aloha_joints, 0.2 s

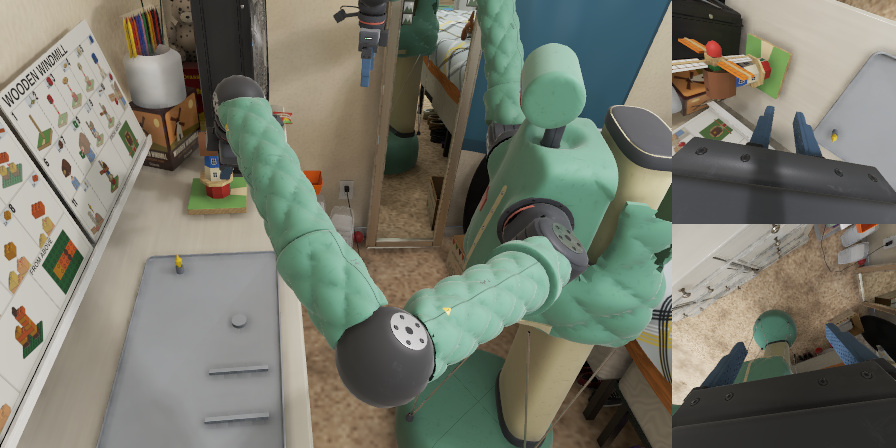R joints -12 133 47 123 -41 87 -125, 494 -226 1238, 0 0 -100, 0 -100 0, 110. L joints 118 55 -93 110 107 -74 -99, 742 203 1172, 33 -35 -88, -32 83 -46, 28. Torso joints 525. Base. Camera 403 1045 1714, 9 -79 -61, -99 -15 5
[2.059, 0.958, -1.623, 1.918, 1.865, -1.297, -1.728, 0.25, -0.217, 2.314, 0.817, 2.155, -0.711, 1.519, -2.182, 1.00, 0.525, 0.000, 0.000, 0.000]

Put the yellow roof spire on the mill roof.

[2.051, 0.944, -1.669, 1.836, 1.880, -1.430, -1.824, 0.25, -0.215, 2.313, 0.818, 2.157, -0.710, 1.519, -2.181, 1.00, 0.526, 0.000, 0.000, 0.000]
